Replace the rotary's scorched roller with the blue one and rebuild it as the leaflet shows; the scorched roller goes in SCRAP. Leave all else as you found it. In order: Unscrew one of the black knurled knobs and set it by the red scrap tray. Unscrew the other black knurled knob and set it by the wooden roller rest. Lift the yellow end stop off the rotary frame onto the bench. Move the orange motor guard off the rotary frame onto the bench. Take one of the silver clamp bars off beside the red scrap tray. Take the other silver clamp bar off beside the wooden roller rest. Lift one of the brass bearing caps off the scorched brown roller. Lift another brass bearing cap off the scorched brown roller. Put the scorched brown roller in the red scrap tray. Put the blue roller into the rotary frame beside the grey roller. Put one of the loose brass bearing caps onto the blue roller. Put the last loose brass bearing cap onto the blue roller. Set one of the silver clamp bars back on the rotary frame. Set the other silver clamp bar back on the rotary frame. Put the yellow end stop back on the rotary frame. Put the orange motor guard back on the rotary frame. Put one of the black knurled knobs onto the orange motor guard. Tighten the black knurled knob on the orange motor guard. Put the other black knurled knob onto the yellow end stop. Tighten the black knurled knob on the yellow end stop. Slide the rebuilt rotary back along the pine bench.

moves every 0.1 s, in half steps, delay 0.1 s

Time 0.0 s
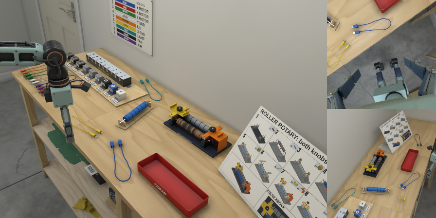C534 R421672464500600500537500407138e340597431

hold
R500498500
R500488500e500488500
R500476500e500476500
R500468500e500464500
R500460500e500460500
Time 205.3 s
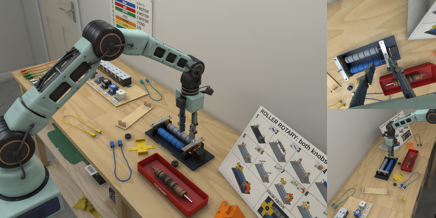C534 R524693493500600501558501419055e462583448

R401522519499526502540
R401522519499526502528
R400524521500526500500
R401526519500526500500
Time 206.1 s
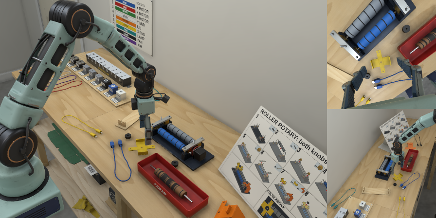C534 R483704501501600500523500403104e440572456

R489532502
R497520501501502503500
R500508500
hold
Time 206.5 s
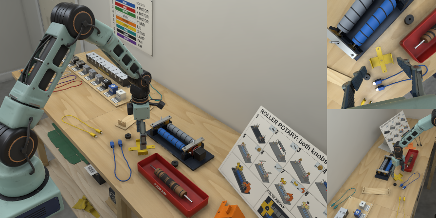C534 R481710502500600500519500402104e440575459

R500500500
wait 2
R500514500
R500528500
R499536502
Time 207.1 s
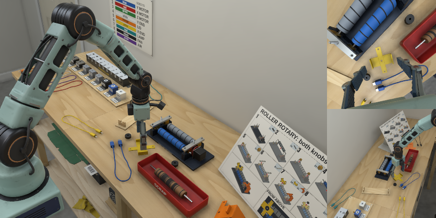C534 R481710502500600501519501402104e441576459

R499534502
R500526500
R501516498
R502506501501498498500
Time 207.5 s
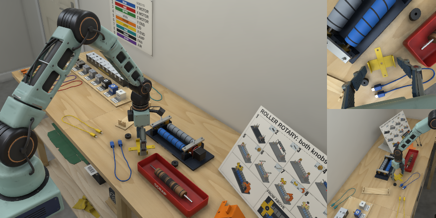C534 R481718502500600500519500402104e443580462

R500502500
hold
hold
R500500500500500500460
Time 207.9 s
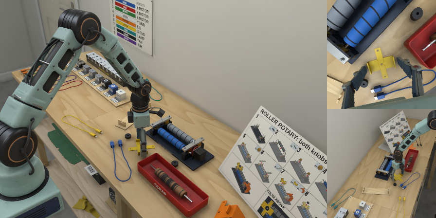C534 R481719502500600501520501402104e443580462

R500500500500500500460
R500500500500500500460
R500500500500500500460
R500500500500500500490
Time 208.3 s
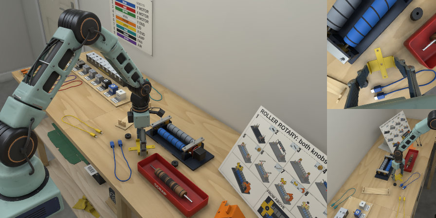C534 R481719502500600501520501402086e443580462

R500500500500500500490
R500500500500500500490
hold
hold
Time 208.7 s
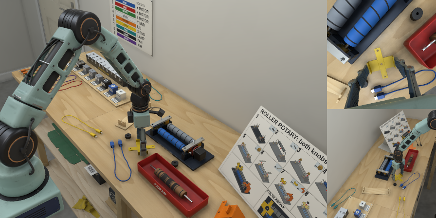C534 R481719502500600501520501402085e443580462

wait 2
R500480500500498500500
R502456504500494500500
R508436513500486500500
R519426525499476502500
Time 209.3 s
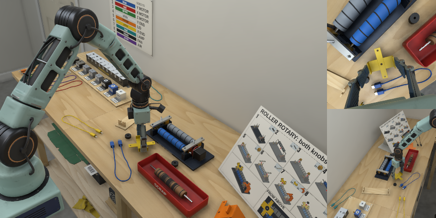C534 R481713502501600501524501403085e442577460

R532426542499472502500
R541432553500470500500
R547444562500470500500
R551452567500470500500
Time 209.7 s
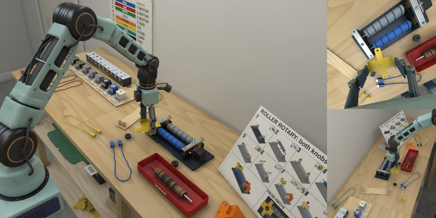C534 R488697512500600501544501410086e442575457

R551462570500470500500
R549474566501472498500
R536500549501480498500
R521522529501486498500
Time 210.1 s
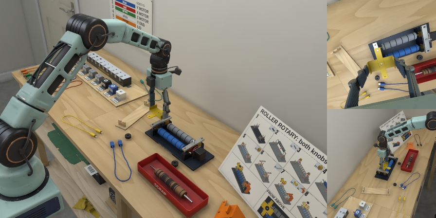C534 R499690526500600500562500422085e448584462

R510526514501492498500
R504516505
R500506500
hold
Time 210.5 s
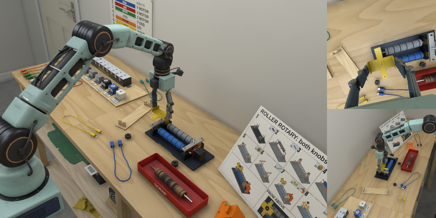C534 R501694529500600500566500425085e451590465

hold
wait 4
R500508500
R501514498
R501516498
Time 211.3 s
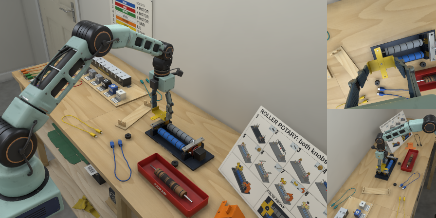C534 R501695529500600501566500425085e451590465

R500514500
hold
R500502500
hold
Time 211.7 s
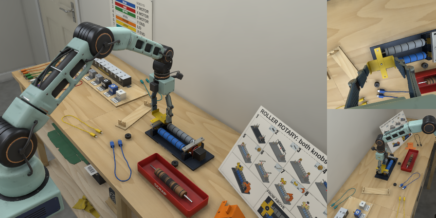C534 R501698529500600501566500425085e451591466

hold
R500514500
R500526500
R500524500
R500514500
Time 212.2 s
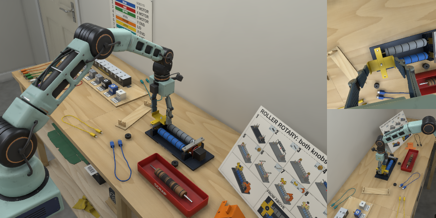C534 R501701529500600500566500425085e452592466

R498506499
hold
hold
R500502500499500502512
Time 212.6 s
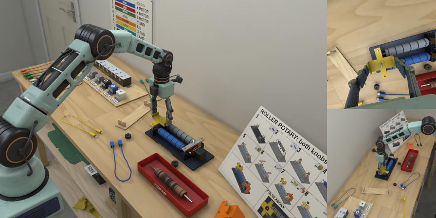C534 R501702529500600501566500425085e452593467

hold
hold
hold
hold
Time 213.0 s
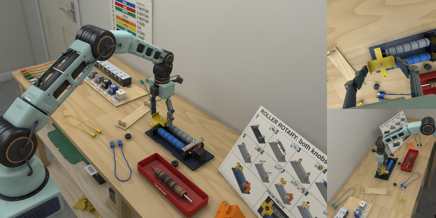C534 R501703529500600500566500425097e452593467

hold
R500478500
R502458494500500500460
R514452469496496495460
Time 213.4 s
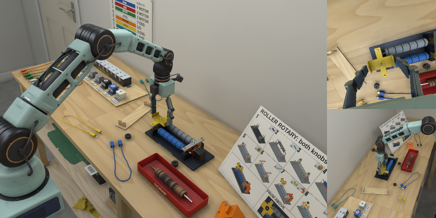C534 R501701529500600500566500425097e452593466

R529464437490494490460
R538478414488492489460
R542494405488490489460
R545502400486490488468
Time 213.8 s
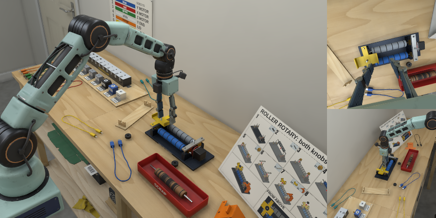C534 R507693514507600494569491428053e450584461

R544504401486492488500
R544504401486492488500
R545506400486492488500
R545506400487492486500
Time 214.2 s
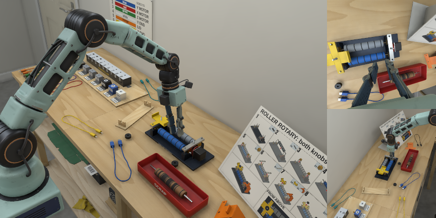C534 R517694492516598486573478435028e450578455

R545504400486492485500
R544502401487490486500
R544504404487490486500
R544504401489492485500
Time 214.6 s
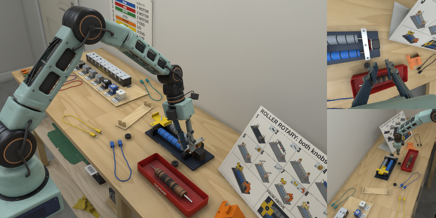C534 R528695470528594479574465442028e449575451

R544504401489492485500
R545504400489492485500
R544504401489492485500
R544504401489492485500
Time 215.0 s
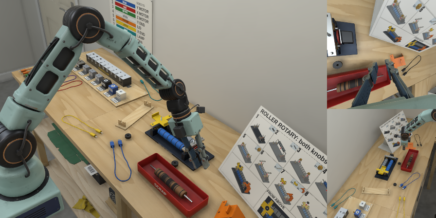C534 R536696452538589474573454449028e450573448

R544504401490490486500
R544508404490490486500
R540514411491492484500
R528526439492494487500
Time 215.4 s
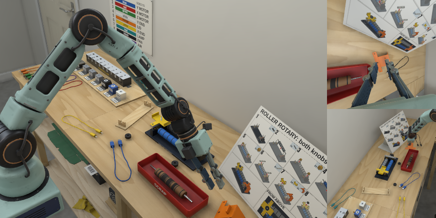C534 R547698428550581471570442459028e452575449

R517534465494496491500
R509530487
R502520497
R500510500
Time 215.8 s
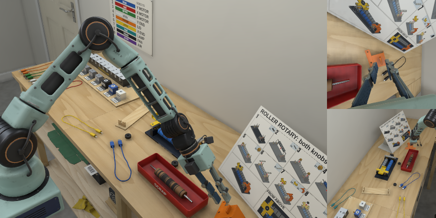C534 R551704421555578470568437463028e455584457

hold
hold
hold
R508510496
R516522491
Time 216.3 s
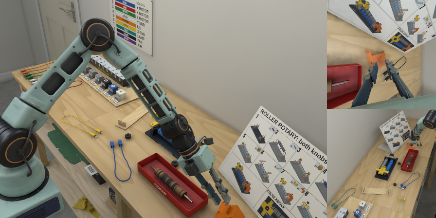C534 R551705421555578470568437462028e455586458

R520528489
R518526491
R515520493
R511512495
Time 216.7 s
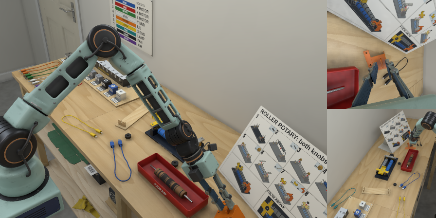C534 R554710418555578470568437462028e460591458

R504506498
hold
hold
R500500500500500500472
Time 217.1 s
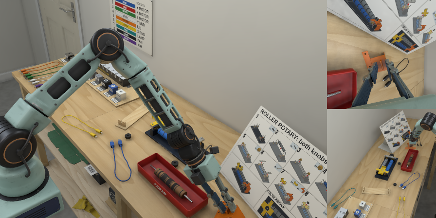C534 R556712418555578470568437462028e461593458

hold
hold
hold
hold
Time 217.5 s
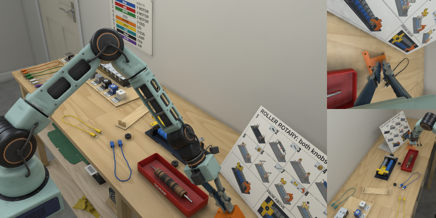C534 R556712418555578470568437462008e461593458

hold
hold
hold
R500478500502500501500
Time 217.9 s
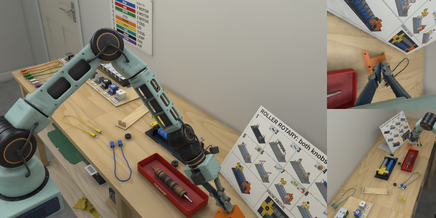C534 R556712418555578470568437462005e461593458

R498456506502502504500
R493440524506506512500
R490436546512510518500
R487442569514514522500
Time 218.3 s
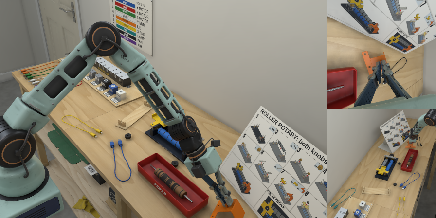C534 R555706419553579470569439461005e460583449

R481454587516514523500
R479468597516512523500
R478474599516512523500
R479478597518514523500
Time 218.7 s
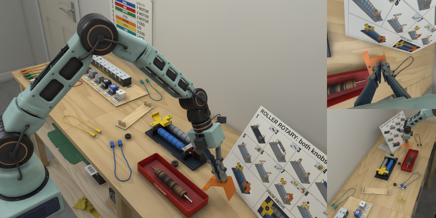C534 R551693438535590475573457447005e461575435

R479480600520514521500
R479478600520514521500
R477478601518514520500
R478482599518514520500
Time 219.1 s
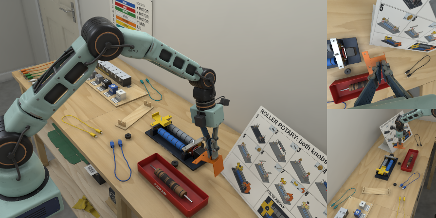C534 R546688459518597485572476435005e464578436

R480490596519512518500
R483510581519512515500
R488528560515510513500
R493536531509506508500
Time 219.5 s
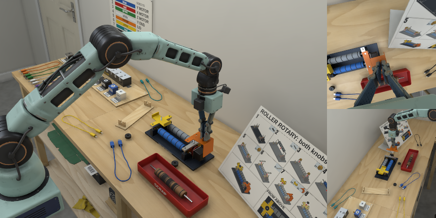C534 R542685477505600495568493427005e469585439

R498534510505502503500
R500524500
R501516498
hold
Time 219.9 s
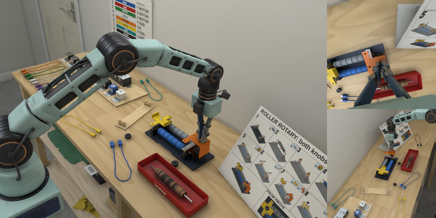C534 R541693483500600501566501425005e472590440

hold
hold
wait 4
R500508500
R502514501
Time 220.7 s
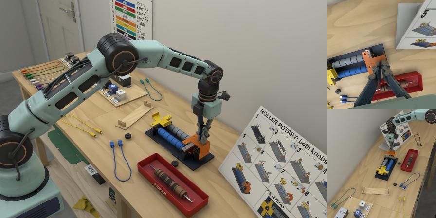C534 R541693483500600501566501425005e472590440

R502516501
R500512500
hold
hold
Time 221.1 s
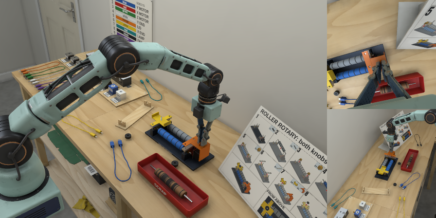C534 R541696483500600501566501425005e473592441

R500500500
hold
R500502500
R500514500
R500524500
R500524500
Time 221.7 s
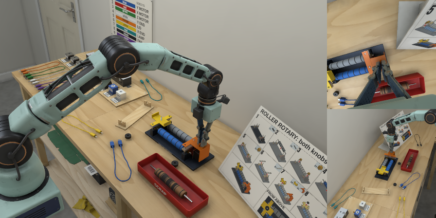C534 R541698483500600501566501425005e473592441

R500516500
hold
hold
R500502500500498500514
